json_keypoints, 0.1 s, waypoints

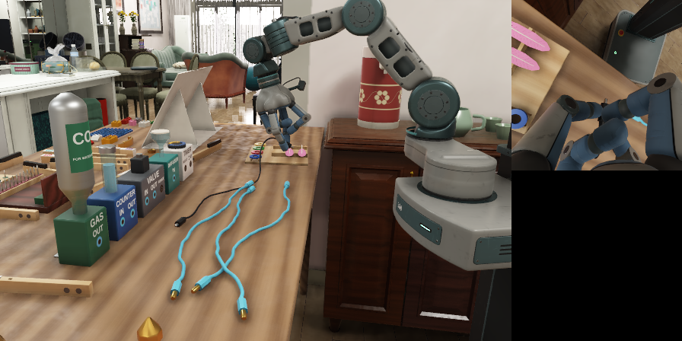R 351 -372 95, -28 12 -95, 47 88 -3, 6, tips 0 -2 153, 21 0 125, 0 23 163, 23 0 99. Base. Camera 616 820 380, -14 -95 -29, -99 15 0
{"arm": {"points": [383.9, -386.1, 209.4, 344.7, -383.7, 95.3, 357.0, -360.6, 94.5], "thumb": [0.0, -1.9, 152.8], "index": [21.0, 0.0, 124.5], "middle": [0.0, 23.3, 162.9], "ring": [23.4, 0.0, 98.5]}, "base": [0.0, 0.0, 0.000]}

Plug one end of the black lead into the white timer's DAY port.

{"arm": {"points": [388.0, -400.3, 220.8, 360.1, -383.7, 104.8, 375.3, -370.7, 104.8], "thumb": [0.0, 5.3, 148.2], "index": [21.2, 0.0, 124.8], "middle": [0.0, 8.6, 157.2], "ring": [23.7, 0.0, 97.9]}}
